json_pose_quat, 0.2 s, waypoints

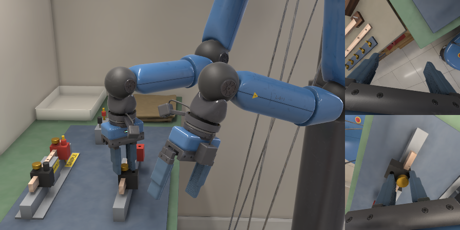R 485 21 113, 0 0 -100, 93 37 0, 30. L 411 274 189, 37 7 -93, -82 -45 -36, 94. Base. Camera 562 908 597, -21 -91 -36, -98 22 0
{"right": {"position": [0.485, 0.021, 0.113], "rotation": [0.002, 0.563, 0.827, 0.000], "gripper": 0.030}, "left": {"position": [0.411, 0.274, 0.189], "rotation": [0.128, -0.838, 0.510, -0.145], "gripper": 0.094}, "base": [0.000, 0.000, 0.000]}

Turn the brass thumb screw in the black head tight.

{"right": {"position": [0.485, 0.021, 0.114], "rotation": [0.002, 0.342, 0.940, 0.001]}}
